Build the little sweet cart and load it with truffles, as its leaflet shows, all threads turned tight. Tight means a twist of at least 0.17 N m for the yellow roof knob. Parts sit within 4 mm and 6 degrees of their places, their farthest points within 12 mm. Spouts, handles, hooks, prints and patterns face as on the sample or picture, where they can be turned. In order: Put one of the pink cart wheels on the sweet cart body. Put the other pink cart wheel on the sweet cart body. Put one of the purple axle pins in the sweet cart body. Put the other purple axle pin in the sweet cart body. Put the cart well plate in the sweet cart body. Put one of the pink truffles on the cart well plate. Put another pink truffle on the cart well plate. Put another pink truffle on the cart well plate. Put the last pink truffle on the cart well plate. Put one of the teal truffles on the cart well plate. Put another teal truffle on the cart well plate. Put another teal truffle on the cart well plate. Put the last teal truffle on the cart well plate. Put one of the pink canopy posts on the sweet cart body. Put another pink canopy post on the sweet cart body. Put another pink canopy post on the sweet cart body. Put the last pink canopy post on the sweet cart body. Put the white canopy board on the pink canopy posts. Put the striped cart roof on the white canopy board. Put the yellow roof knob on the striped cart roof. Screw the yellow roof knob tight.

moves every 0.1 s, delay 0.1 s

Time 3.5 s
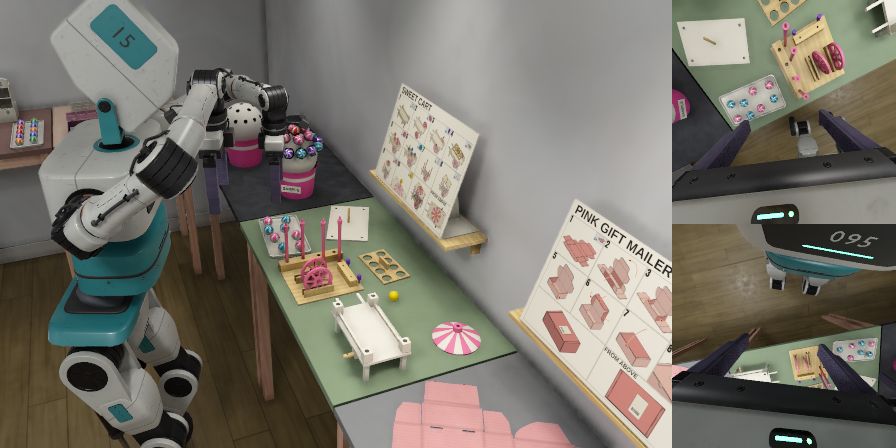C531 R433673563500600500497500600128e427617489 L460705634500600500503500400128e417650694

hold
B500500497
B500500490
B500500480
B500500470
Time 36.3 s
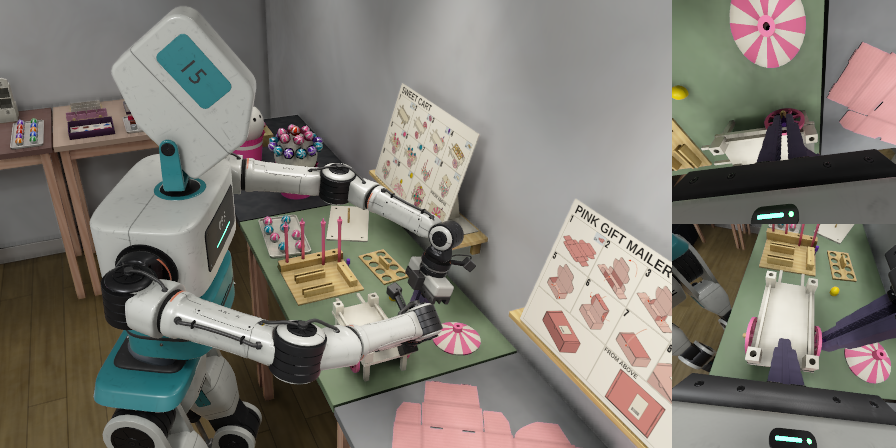C531 R527746521477576561593499536000e485674437 L544747532474596490536500407010e502674583

hold
L500508500
L500512500e500502498
L500511500
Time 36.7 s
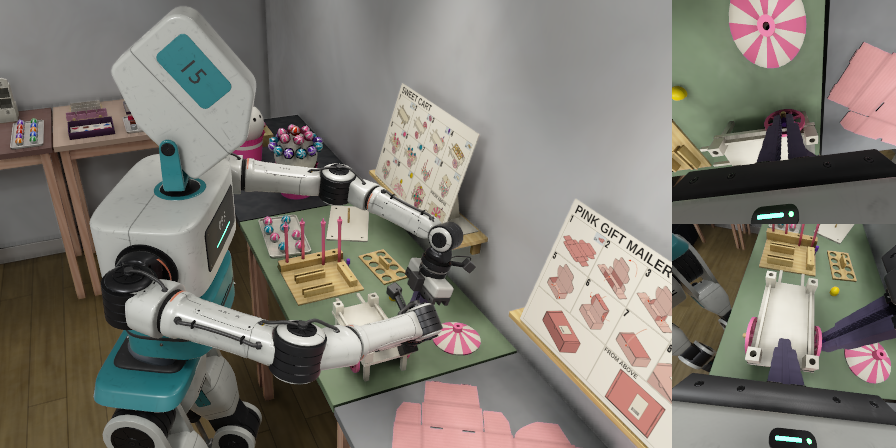C531 R527746521477576561593499536000e485674437 L544749532474596490536500407010e502674583

hold
hold
L500504500
L501501500500500500510
hold
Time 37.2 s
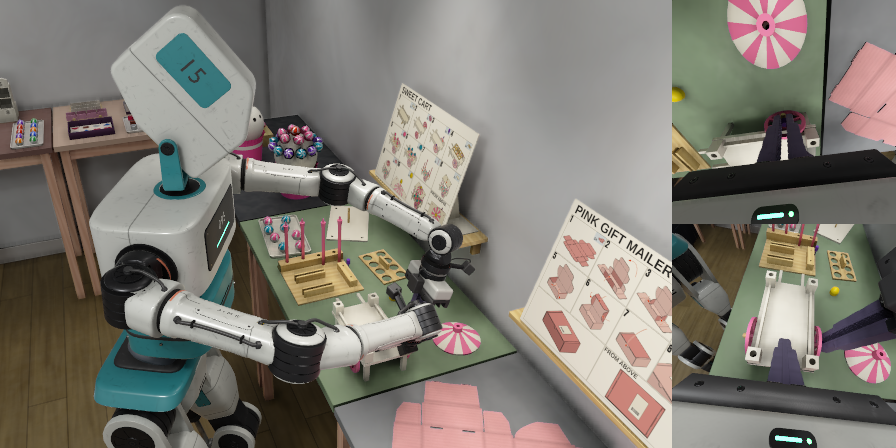C531 R527746521477576561593499536000e485674437 L544750532474596490536500407010e502674582

hold
hold
L500499500
L500491500
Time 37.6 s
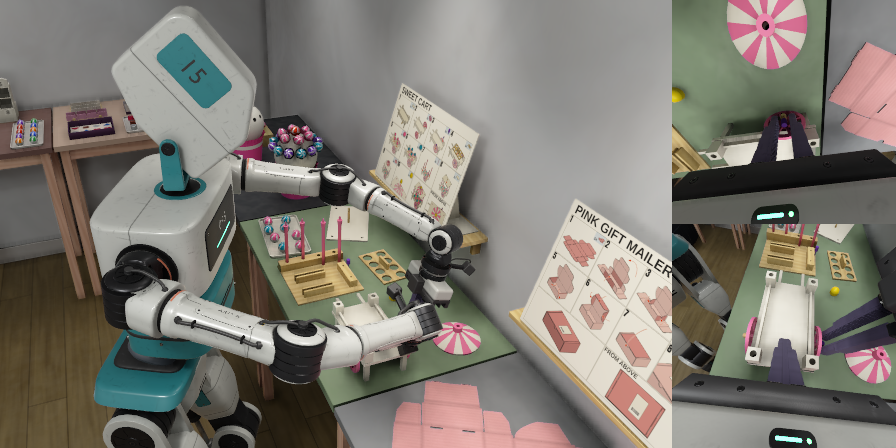C531 R527746521477576561593500536000e485674437 L544750532474596490536500407020e502674582

L500483502500500500504
L496480513
L491480527500501500500
L486487538
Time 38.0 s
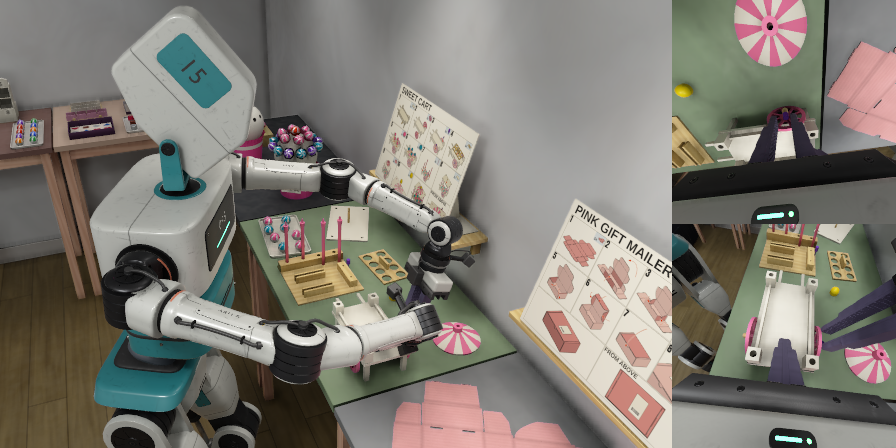C531 R527746521477576561593500536000e485674437 L543744534475596490536500407024e502671587

L484496544500501501500e490493548
L483501547500501501500
L482501547500501501500
L482501548500502501500
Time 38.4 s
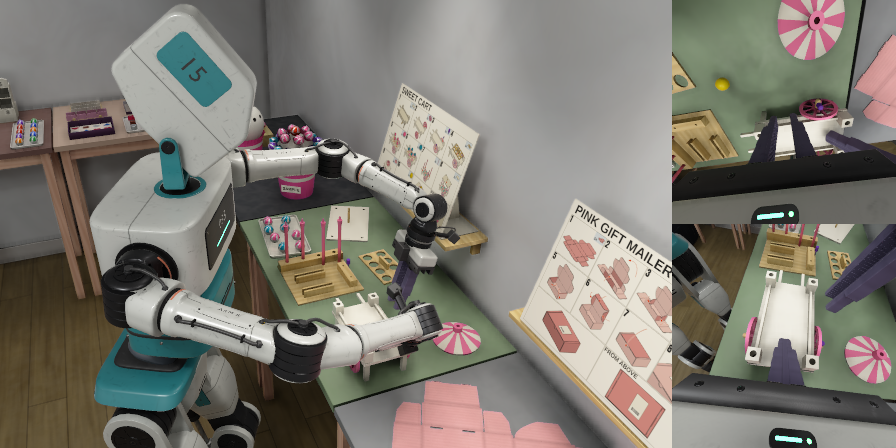C531 R527746521477576561593500536000e485674437 L537740553475596491534500406024e497667609

L483500547
L483501547
L483501547500501501500e476496534
L482500547
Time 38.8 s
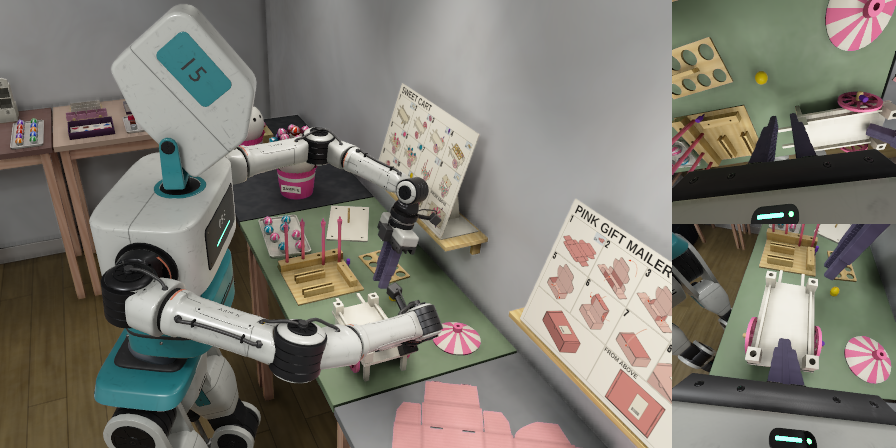C531 R527746521477576561593500536000e485674437 L529740574475596491533499406024e488668627

L482500547501501501500
L483500547501502501500
L483501547
L483501547500501500500
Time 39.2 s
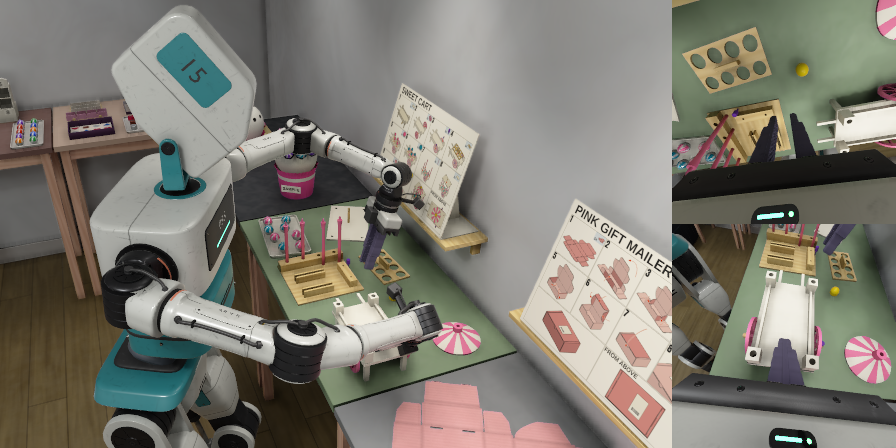C531 R527746521477576561593500536000e485674437 L521740595474596491531500405024e475667641

L484502547500501500500
L485511541
L488521532501501501500
L494523519
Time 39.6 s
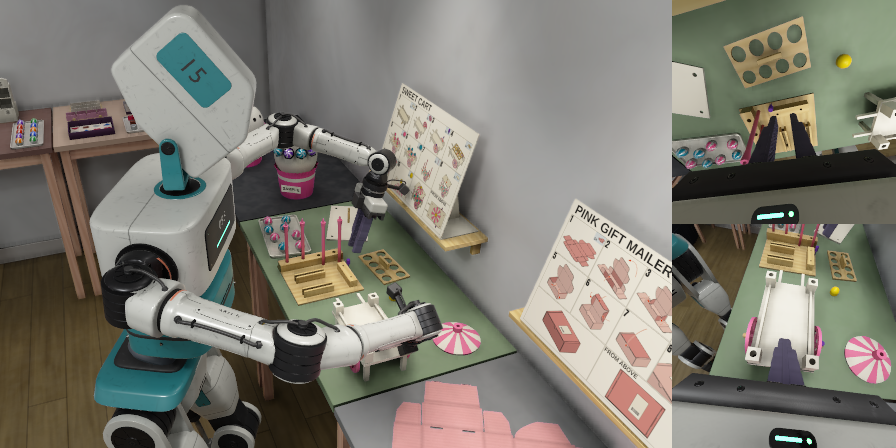C531 R527746521477576561593500536000e485674437 L513742615474596491530499405024e462667650

L498520507
L500512501
hold
hold
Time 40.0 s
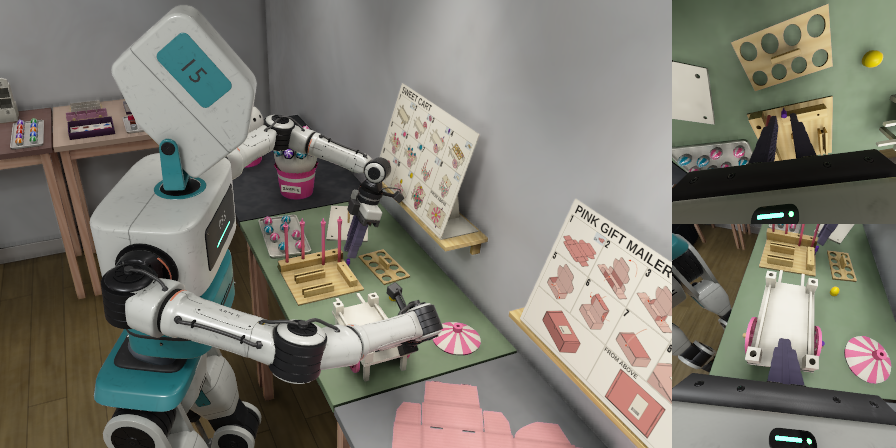C531 R527746521477576561593500536000e485674437 L511750620473596492529500404024e460669651

hold
hold
L501507499
L501514499e502500499
L500515500
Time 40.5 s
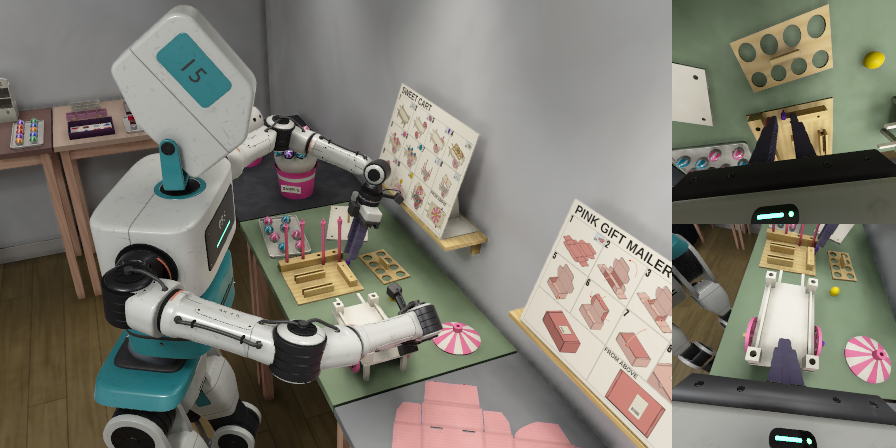C531 R527746521477576561593500536000e485674437 L511752620474596492529500404024e461669651

L501512500
L500508500
hold
hold
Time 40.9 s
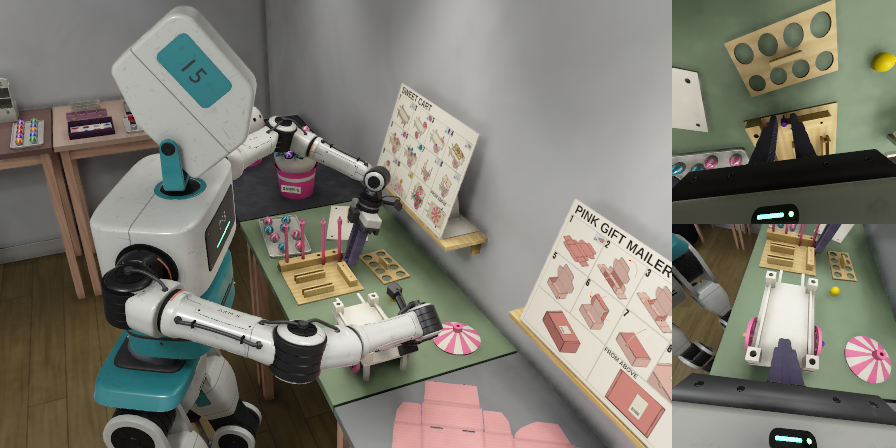C531 R527746521477576561593500536000e485674437 L511756620474596492529500404024e462670650

L500500500500500500476
hold
hold
hold
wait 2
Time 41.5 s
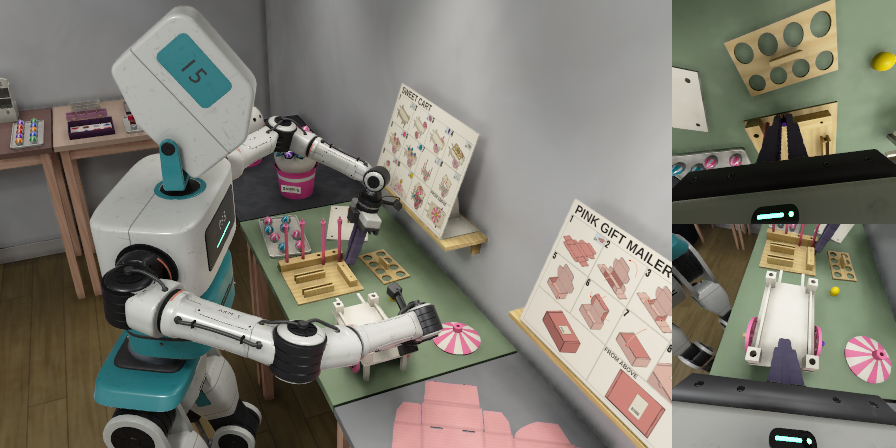C531 R527746521477576561593500536000e485674437 L511756620474596492529500404010e462670650

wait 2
L501488500
L501475500500501500500
L500465497500507500500
L499461494500513501500
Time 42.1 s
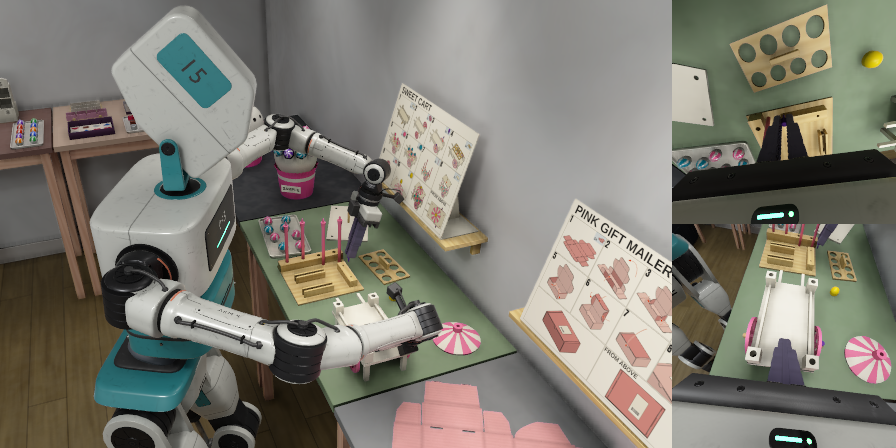C531 R527746521477576561593500536000e485674437 L511749620474596493527500404010e461669651

L500466490500517501500
L499475486500518501500
L499483483500518501500
L499489481500519501500e511494493
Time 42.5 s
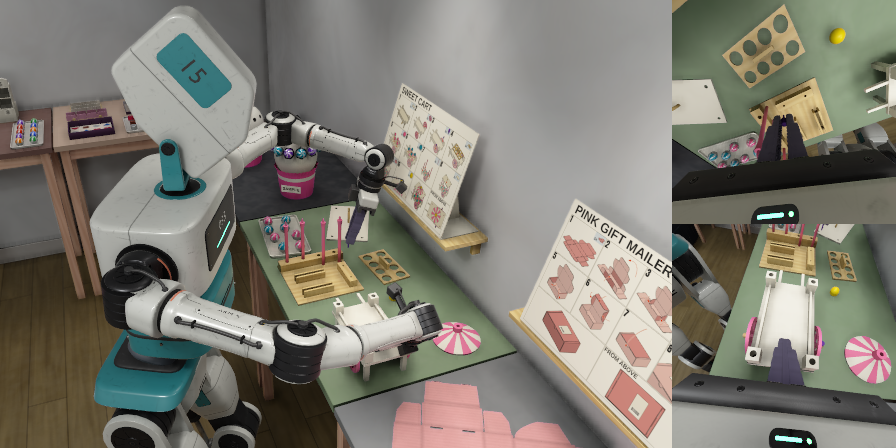C531 R527746521477576561593500536000e485674437 L511735615473596500501500400010e462666650

L499493480500519500500e511494493
L499496479499519500500e512495492
L499498479499518501500e512498492
L499500479500518501500
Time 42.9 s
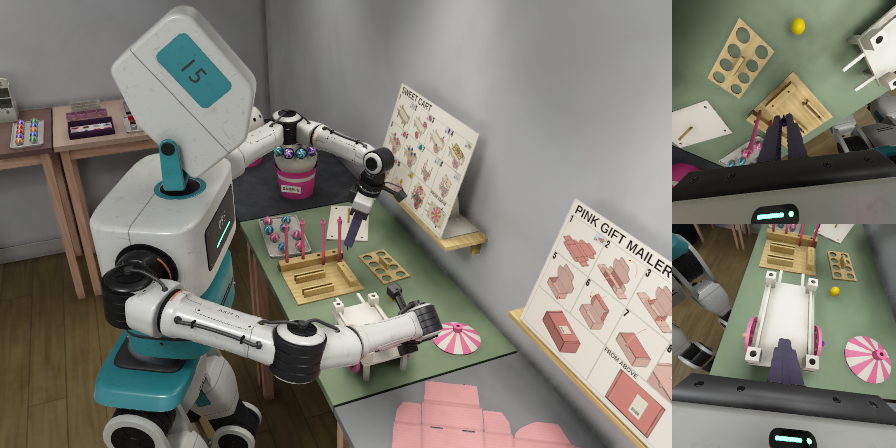C531 R527746521477576561593500536000e485674437 L510732606474596508472500404010e468663647

L499501478500519500500
L500500478500519500500
L500500478499518500500
L499501478499518500500
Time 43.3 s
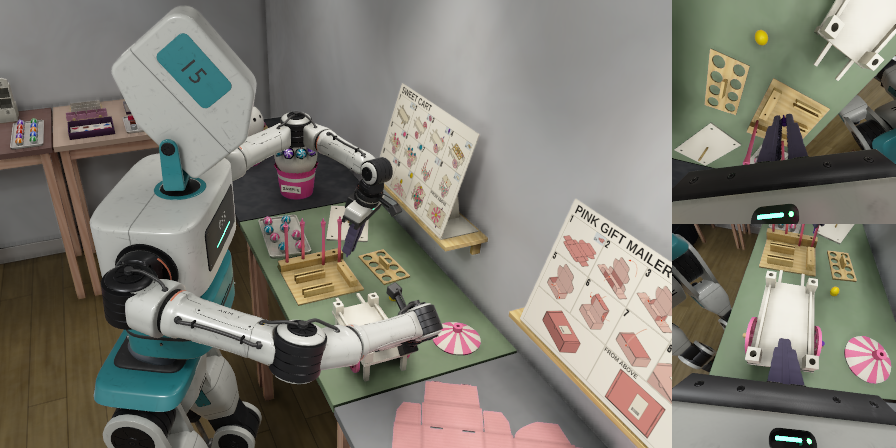C531 R527746521477576561593500536000e485674437 L509732596477596515446500416010e474663642

L499501478500519500500
L500501478500519500500
L500501478500518500500
L500500478500518500500
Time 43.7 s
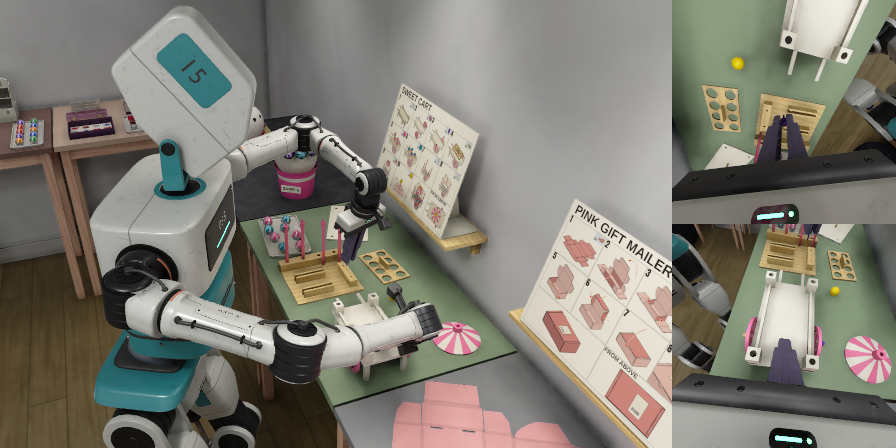C531 R527746521477576561593500536000e485674437 L509732586482596521424500435010e480663636

L500500477499519500500e514496483
L500501477499519500500
L500501477500518500500
L500501478500518500500
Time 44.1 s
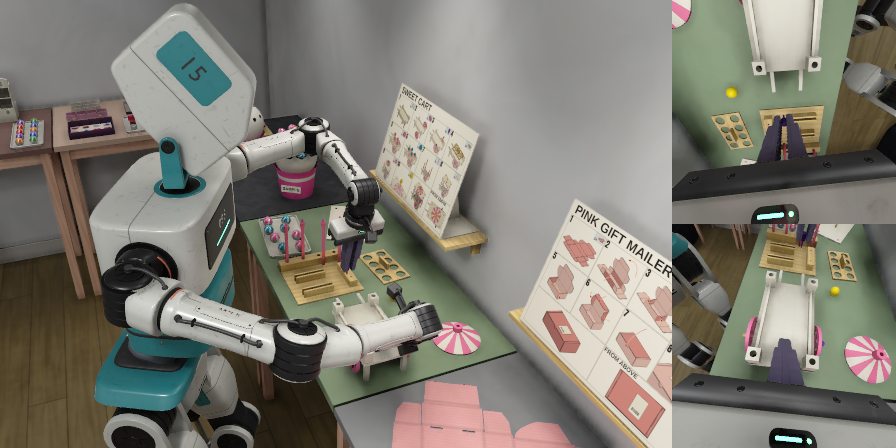C531 R527746521477576561593499536000e485674437 L509732576489596525408500460010e486662629

L500500477500519500500
L500500477500519500500
L500500477500518500500
L500501477499518501500
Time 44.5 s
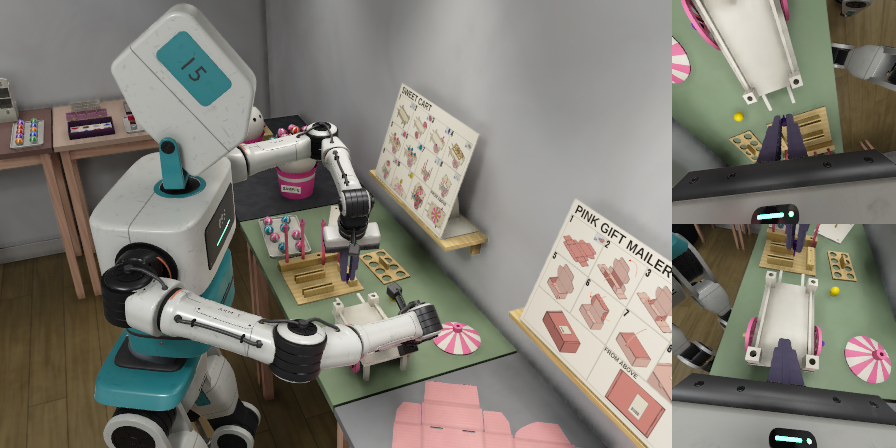C531 R527746521477576561593500536000e485674437 L508732566497596528401501488010e492662621

L500501477499519500500
L501500477500519500500e508494482
L500500476500518500500e508494480
L500500476500518500500
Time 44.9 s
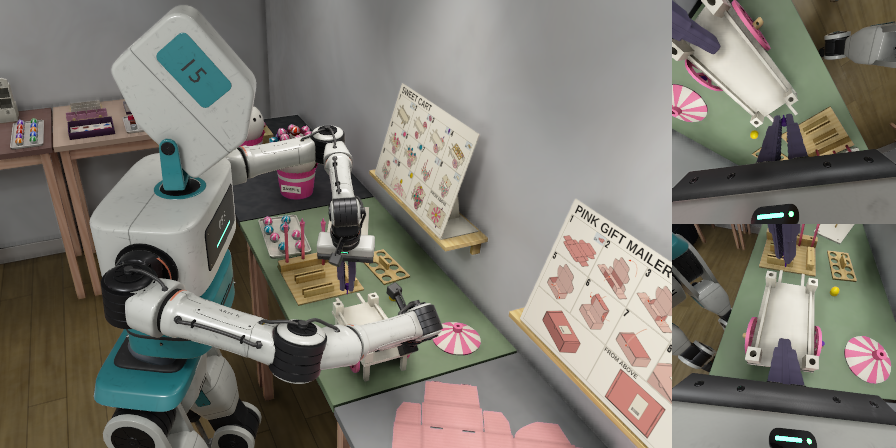C531 R527746521477576561593499536000e485674437 L508732555505596528401500517010e496661612

L500500476499519500500
L500501477499519500500
L501501477500518500500
L500500476500518500500
